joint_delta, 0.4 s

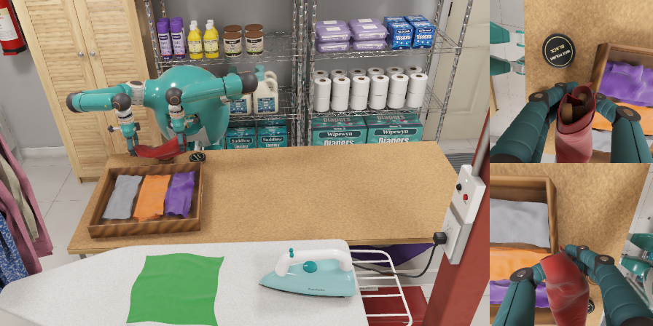R joints 128 65 -69 101 108 -102 -123, 498 -140 111, -1 0 -100, -98 -19 1, 2, tips 0 -16 144, 12 -2 146, -12 7 145. L joints 148 57 -91 104 -61 86 86, 456 60 111, -1 0 -100, 98 20 -1, 6, tips 0 25 145, 12 3 145, -12 2 146. Torso joints 332. Base. Camera 1962 496 1102, -81 -9 -58, -7 100 -5

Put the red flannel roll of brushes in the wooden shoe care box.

R495485495420473489469498t500505498i500495498m500499500 L473449504373480527391498t500499500i500500500m500501500 B500500500
